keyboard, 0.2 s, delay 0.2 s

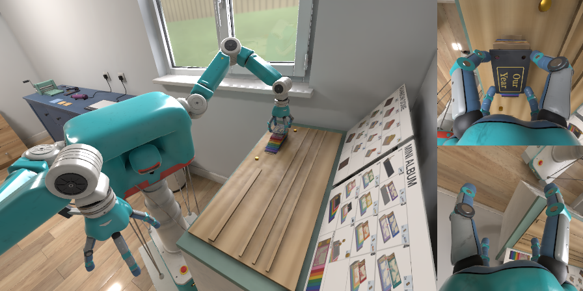R -258 403 254, -1 100 0, 80 1 60, 126, tips 0 -73 123, 72 0 123, 0 72 123, -72 0 123. L 240 538 900, -1 100 1, 98 1 22, 84, tips 0 49 123, 47 0 123, 0 -47 123, -48 0 123. Base. Camera 611, -7 56 83, 99 13 0

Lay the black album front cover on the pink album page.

L> a1 f7 x15
